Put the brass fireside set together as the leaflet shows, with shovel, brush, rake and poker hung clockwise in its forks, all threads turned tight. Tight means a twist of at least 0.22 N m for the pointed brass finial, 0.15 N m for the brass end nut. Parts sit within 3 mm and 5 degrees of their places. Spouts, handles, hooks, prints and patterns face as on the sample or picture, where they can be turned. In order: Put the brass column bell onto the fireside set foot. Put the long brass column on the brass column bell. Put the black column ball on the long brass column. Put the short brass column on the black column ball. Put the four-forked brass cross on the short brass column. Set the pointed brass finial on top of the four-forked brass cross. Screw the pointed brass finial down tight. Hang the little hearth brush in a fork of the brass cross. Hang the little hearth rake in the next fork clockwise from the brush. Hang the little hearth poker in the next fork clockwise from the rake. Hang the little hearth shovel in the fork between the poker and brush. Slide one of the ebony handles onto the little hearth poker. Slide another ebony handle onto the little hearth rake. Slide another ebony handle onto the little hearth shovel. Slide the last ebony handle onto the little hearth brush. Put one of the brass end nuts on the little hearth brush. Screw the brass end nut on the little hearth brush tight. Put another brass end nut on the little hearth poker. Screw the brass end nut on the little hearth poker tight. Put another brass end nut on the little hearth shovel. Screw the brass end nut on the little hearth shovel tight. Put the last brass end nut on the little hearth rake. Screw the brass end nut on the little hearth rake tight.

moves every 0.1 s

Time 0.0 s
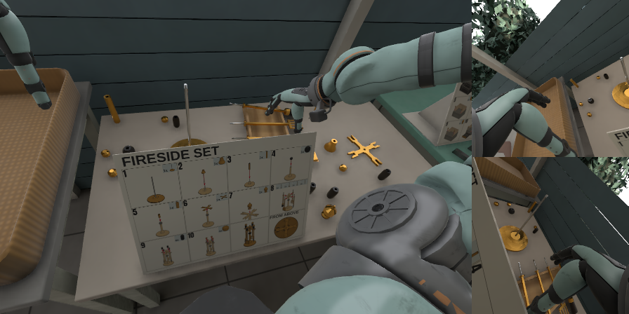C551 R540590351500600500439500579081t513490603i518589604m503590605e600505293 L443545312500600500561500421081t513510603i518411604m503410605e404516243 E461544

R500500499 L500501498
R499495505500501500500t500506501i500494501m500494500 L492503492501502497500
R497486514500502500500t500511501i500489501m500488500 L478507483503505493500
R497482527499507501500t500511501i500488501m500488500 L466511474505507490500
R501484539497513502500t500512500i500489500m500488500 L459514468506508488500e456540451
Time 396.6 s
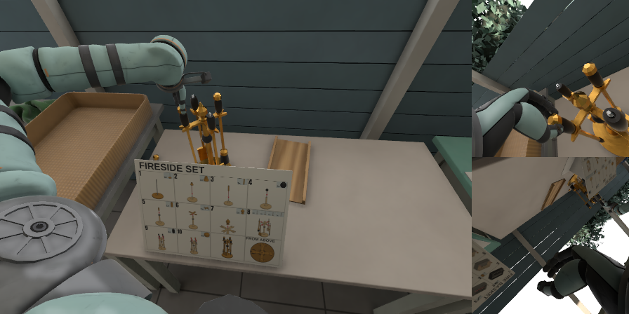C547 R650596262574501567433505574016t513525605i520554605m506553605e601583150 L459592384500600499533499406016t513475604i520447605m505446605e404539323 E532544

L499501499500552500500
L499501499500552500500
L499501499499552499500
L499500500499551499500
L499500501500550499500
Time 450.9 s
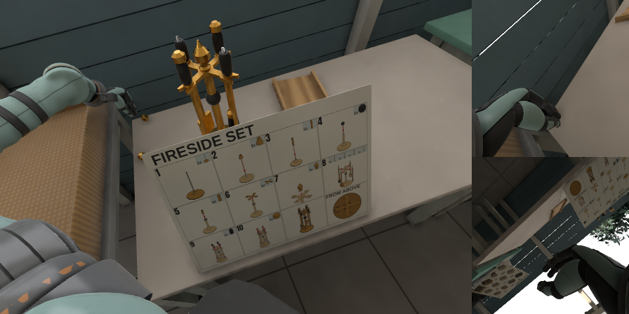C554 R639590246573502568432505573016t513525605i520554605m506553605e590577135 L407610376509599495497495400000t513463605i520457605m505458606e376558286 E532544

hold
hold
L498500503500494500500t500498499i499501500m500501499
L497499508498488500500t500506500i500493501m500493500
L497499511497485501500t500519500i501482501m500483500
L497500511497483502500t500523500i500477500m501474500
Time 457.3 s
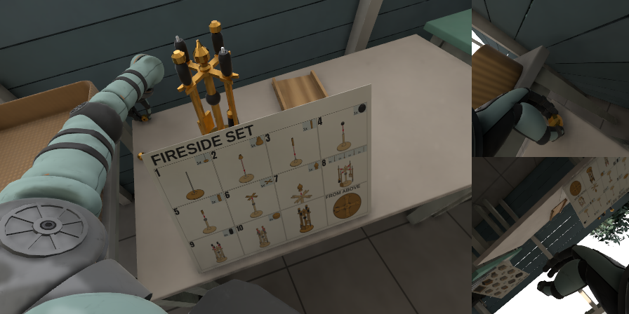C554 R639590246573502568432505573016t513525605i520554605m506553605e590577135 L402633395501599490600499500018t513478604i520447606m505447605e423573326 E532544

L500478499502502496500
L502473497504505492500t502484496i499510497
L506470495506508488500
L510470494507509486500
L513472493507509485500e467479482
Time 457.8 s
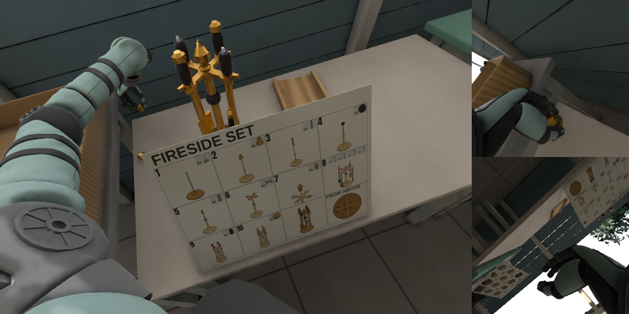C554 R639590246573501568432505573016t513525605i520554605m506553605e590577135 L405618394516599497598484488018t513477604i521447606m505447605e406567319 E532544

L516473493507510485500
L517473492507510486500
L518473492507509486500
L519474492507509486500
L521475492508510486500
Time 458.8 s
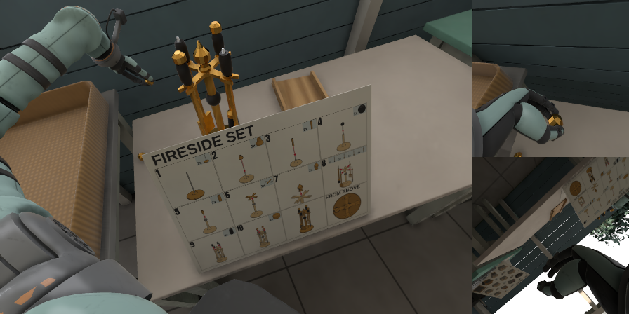C554 R639590246573502568432505573016t513525605i520554605m506553605e590577135 L427591387561579509571452448018t513477604i521447606m505447605e386554303 E532544

L518478495508508489500
L514482497506506492500
L508490498503503495500
hold
hold
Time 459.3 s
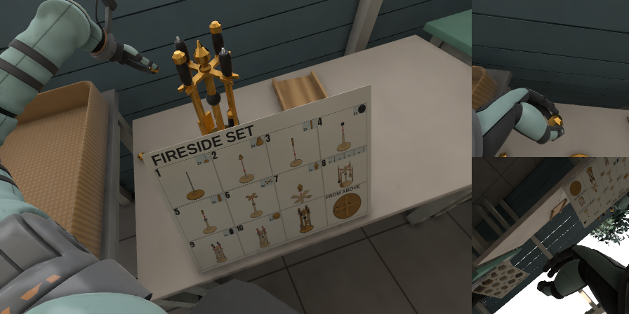C554 R639590246573502568432505573016t513525605i520554605m506553605e590577135 L435581386573568510557448436018t513477604i521447606m505447605e385557301 E532544

Lt503484495
R500500499
R500497499 L500497499
R500493499e500493499 L500492499e498485498
R499488499e500489499 L499487498501501500500e497475497
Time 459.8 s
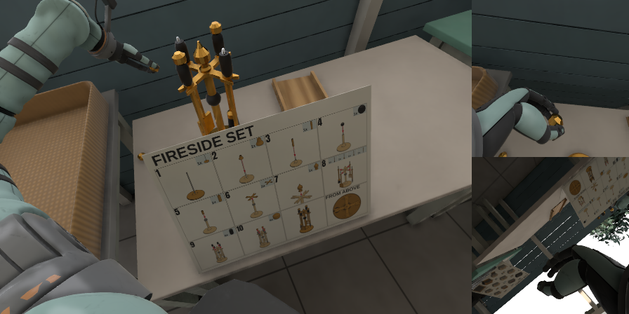C554 R639589247573502568432505573016t513525605i520554605m506553605e590577135 L436580386573568510557448436018t514477604i521446606m505447605e385556301 E532544

R499483498501500499500e500483499 L498482498e497470496
R499480498e501479499 L499480498e499467497
R499477499e502476499 L500476499e499464498
R500474499e503474498 L499474499e499464498
R500476499e503474498 L499475499e500467498
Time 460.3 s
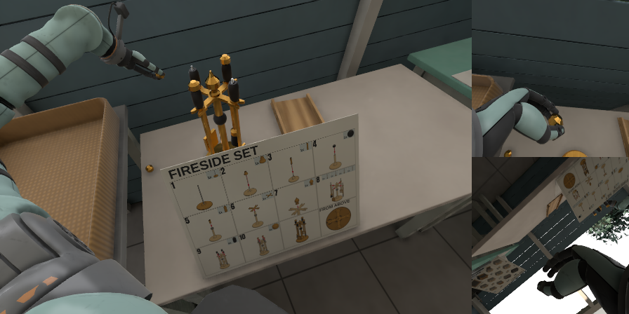C552 R643590252573500568432505573016t513525605i520554605m506553605e594578140 L440582392573568509556448435018t514477604i521446606m505447605e388550306 E532544

R500479499e502477499 L500478499e500472498
R500481499e502479500 L499481499e500476499
R500482500e502480500 L499482500e500478499
R500483500e501481500 L500483500e500480499
R500482499e501479499 L500481499e500480499
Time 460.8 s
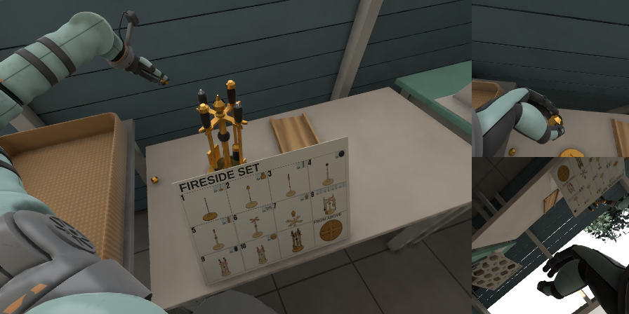C549 R647592257574500567433505574016t513525605i520554605m506553605e599581146 L444583399573568509555448435018t514477604i521446606m505447605e392551312 E532544

R499482499e501479499 L500481499i497511496e500480499
R499483499e501480500 L500483499e501482499
R500481500e501479500 L500481500t501487497i498510497m500504499e501481499
R500482500e501479500 L499481500500499500500t501490497i499508497m500503499e501481499
R500481499e501478500 L499481499e501480499
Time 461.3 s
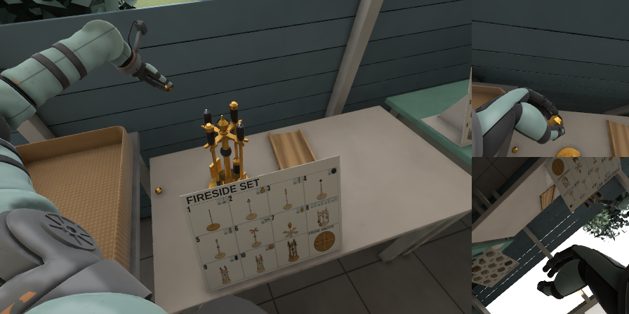C547 R650594262574500567433505574016t513525605i520554605m506553605e602583150 L447585403573568509556448435018t514477604i520447606m505447605e396553317 E532544

R500481499e501478500 L500480499e501480500
R500480499e501478500 L500480499t500489497e501480500
R500481500e501478500 L500482500e501480500
R500481500e501477500 L500480500t500487497i498508498m500504499e501479500
R500480499e501477500 L500479500m500505498e501478500
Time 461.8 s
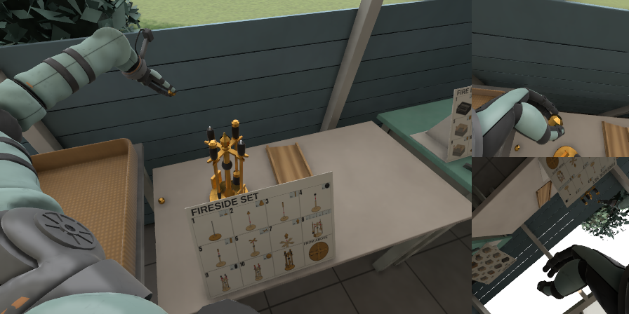C545 R652595266574500567433505574016t513525605i520554605m506553605e604584154 L450586407573567509556448435018t513477604i520447605m505446605e399555321 E532544

R500481499499500500500e501478500 L500481499t501485496i498510497e501479500
R500483500e500480500 L500483499m500506498e501480500
R500482500e500479500 L500481500t501485495e501479500
R500481500e500478500 L500481500e501478500
R500485499e499481501 L500485499e501479500
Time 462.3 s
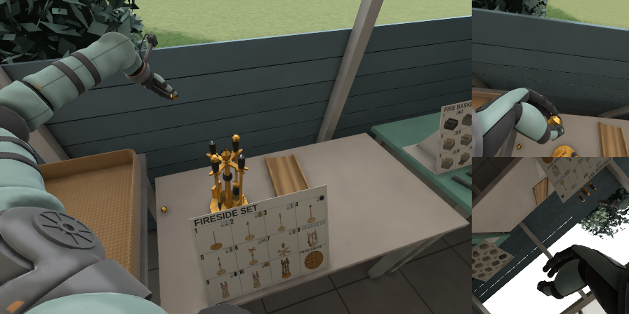C544 R654596268574501567433506574016t513525605i520554605m506553605e606583156 L452587410573568509556448435017t513477604i520448605m505446605e401555323 E532544

R500490499500500501500e499485501 L500489499e501482500
R500494500e500490501 L500493500e501488501
R500498500e500496500 Lt501490498i499507498m500504498e500495501
hold
hold
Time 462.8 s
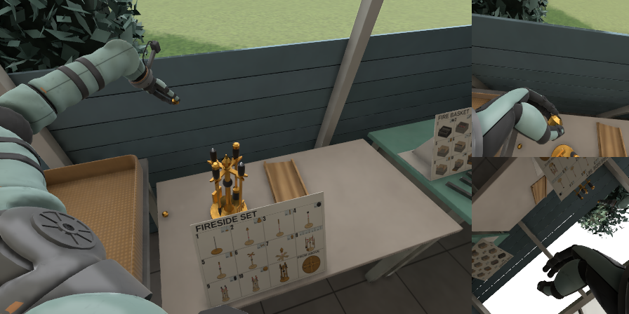C544 R655599269574502567433505574016t513525605i520554605m506553605e606587158 L452590411573568509556448435018t513477604i520448605m505446605e402557324 E532544

L500499499i499506498
hold
R500500499 L501500498500501500500
L506504494503503497500
L513508489507505494500
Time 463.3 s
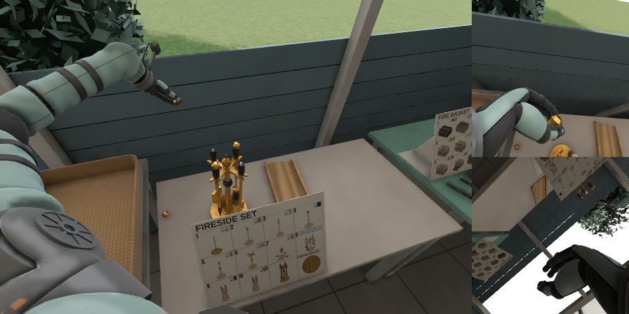C544 R654599269574502567433505574016t513525605i520554605m506553605e606586158 L454591410575566509554449433018t513477604i520448605m505446605e401557323 E532544

L517512485510506492500
L519514483511507491500t501488496
L519514484512508490500t501487496i499507498m500505498
L519514485512509489500t501485496i499508498m500506498
L518515486512509490500t501485495i499509497
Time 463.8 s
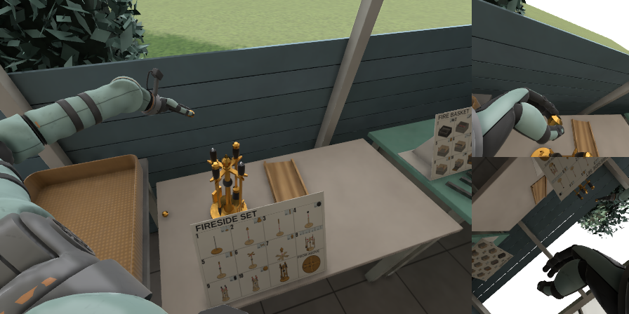C544 R655599269574501567433505574016t513525605i520554605m506553605e606586158 L465598401587548510533458415017t513476604i520448605m505446605e395564315 E532544

L517515487512508490500
L517516488512508490500t501488497i499508498m500506498
L517516489512508490500t500491497i499506498m500505498
L515517490511508490500
L514517491511509490500
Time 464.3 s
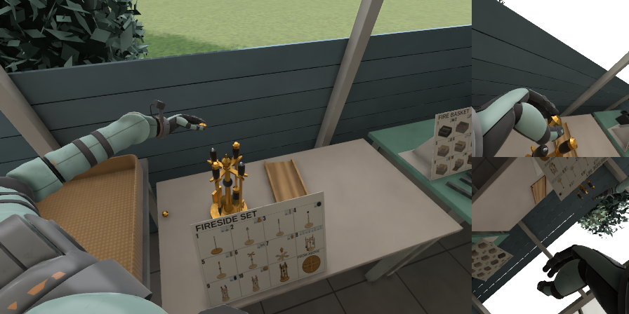C544 R655599269574501567433505574016t513525605i520554605m506553605e606586158 L474606395595530504512474404017t512477604i520448605m506446605e396583309 E532544

L513519492512509490500t501489497
L511520494512508490500
L509521495512508491500
L507522496512509491500
L505520498510507492500t502488497
